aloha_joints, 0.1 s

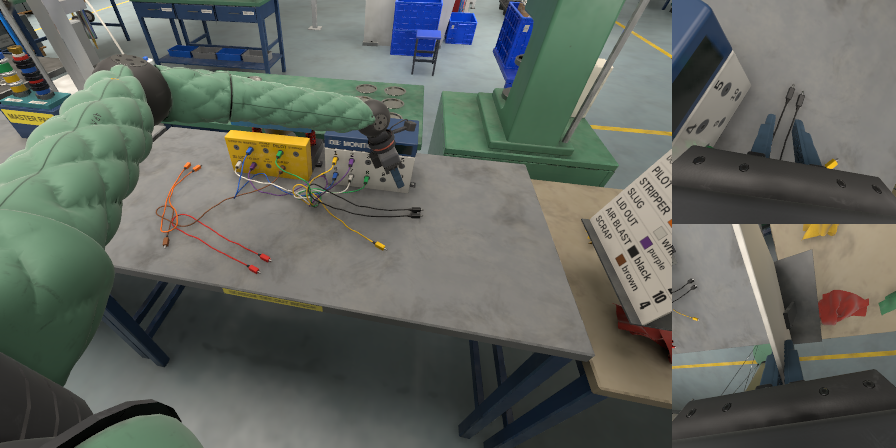R joints 107 66 -98 95 -72 92 22, 775 -479 379, -3 20 -98, 13 -97 -20, 4. L joints 90 37 -107 88 103 -50 -18, 895 102 113, 13 -41 -90, -90 -44 7, 25. Torso joints 769. Base. Head 19 45. Camera 144 23 671, 66 24 -71, 33 -94 -1
[1.579, 0.641, -1.865, 1.532, 1.791, -0.870, -0.317, 0.23, 1.870, 1.154, -1.715, 1.655, -1.255, 1.606, 0.381, 0.04, 0.769, 0.000, 0.000, 0.000, 0.340, 0.777]

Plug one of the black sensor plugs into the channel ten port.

[1.512, 0.591, -1.844, 1.488, 1.799, -0.804, -0.473, 0.23, 1.873, 1.153, -1.712, 1.652, -1.248, 1.611, 0.381, 0.00, 0.769, 0.000, 0.000, 0.000, 0.339, 0.777]
